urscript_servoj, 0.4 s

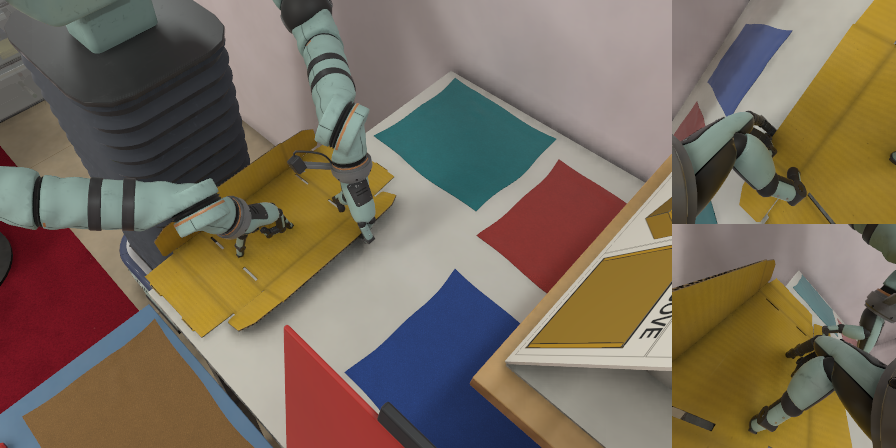R joints 53 37 -72 81 97 -47 -25, 456 -57 11, 0 0 -100, 19 98 0, 61, tips 13 -11 103, 14 89 104, 5 37 62. L joints 47 9 -32 62 48 -91 55, 543 63 23, -30 5 -95, -94 14 30, 28, tips 13 -12 90, 13 -69 92, 5 -36 62. Torso joints 314. Base. Camera 915 -334 780, -42 41 -81, 71 71 -1
servoj([0.9314, 0.6472, -1.2520, 1.4158, 1.6977, -0.8124, -0.4332]) # right
rq_move(61) # right
set_thumb([0.013, -0.011, 0.103]) # right
set_index([0.014, 0.089, 0.104]) # right
set_middle([0.005, 0.037, 0.062]) # right
servoj([0.8175, 0.1535, -0.5536, 1.0754, 0.8424, -1.5825, 0.9557]) # left
rq_move(167) # left
set_thumb([0.013, -0.012, 0.090]) # left
set_index([0.013, -0.069, 0.092]) # left
set_middle([0.005, -0.036, 0.062]) # left
set_torso([0.314])
set_base([0.000, 0.000, 0.0000])

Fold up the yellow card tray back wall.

servoj([0.9200, 0.6401, -1.2501, 1.4008, 1.6982, -0.8032, -0.4529]) # right
rq_move(108) # right
set_thumb([0.014, -0.006, 0.103]) # right
set_index([0.013, 0.088, 0.104]) # right
servoj([0.7328, 0.2308, -0.6261, 1.3146, 0.7995, -1.5873, 1.0614]) # left
rq_move(176) # left
set_index([0.014, -0.062, 0.090]) # left
set_middle([0.005, -0.037, 0.062]) # left
